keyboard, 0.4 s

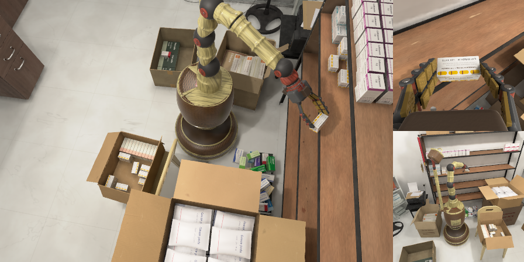R 481 1145 567, 59 56 -58, -70 -1 -72, 80. Base. Camera 2323, -5 91 41, 100 5 0

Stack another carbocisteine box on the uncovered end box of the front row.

> d40 r15 w116 q10 x4
